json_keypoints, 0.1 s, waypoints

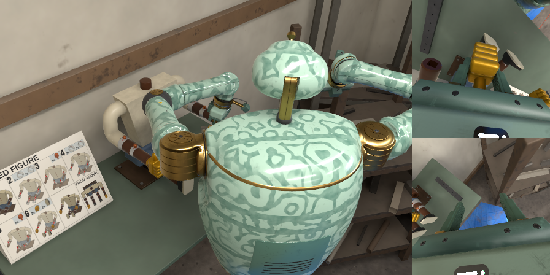R 454 -281 459, 62 -1 -78, 0 -100 1, 72. L 495 85 281, 2 15 -99, -87 49 5, 42. Base. Camera -802 289 1268, 78 -10 -61, -11 -99 2
{"right": {"points": [379.9, -280.2, 553.1, 454.1, -235.2, 458.3, 454.6, -327.1, 459.7]}, "left": {"points": [492.6, 67.7, 399.5, 468.3, 100.5, 282.5, 522.1, 70.5, 279.2]}, "base": [0.0, 0.0, 0.000]}

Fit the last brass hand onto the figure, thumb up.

{"right": {"points": [379.5, -280.4, 553.6, 453.3, -235.5, 458.5, 453.9, -327.4, 459.9]}, "left": {"points": [504.0, 21.9, 383.6, 501.2, 57.7, 266.3, 538.9, 23.4, 266.0]}, "base": [0.0, 0.0, -0.001]}
